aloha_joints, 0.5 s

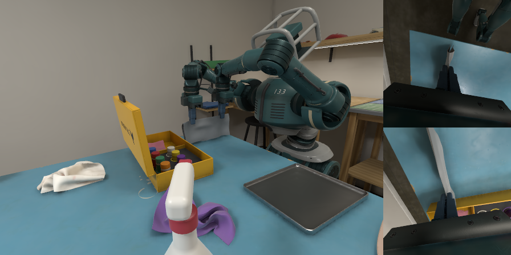R joints 124 27 -108 94 -63 90 -120, 449 -112 112, 0 -8 -100, -3 100 -8, 2. L joints 125 -2 -94 97 -56 77 -82, 293 -118 113, 0 -9 -100, -4 100 -9, 2. Torso joints 260. Base. Camera 792 668 338, -38 -88 -29, -91 41 -6
[2.184, -0.029, -1.635, 1.701, -0.981, 1.337, -1.438, 0.02, 2.159, 0.465, -1.890, 1.645, -1.095, 1.579, -2.096, 0.02, 0.260, 0.000, 0.000, 0.000]

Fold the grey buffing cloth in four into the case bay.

[2.129, 0.181, -1.658, 1.955, -1.091, 1.159, -1.391, 0.00, 2.131, 0.266, -1.921, 1.571, -1.127, 1.621, -2.007, 0.00, 0.260, 0.000, 0.000, 0.000]
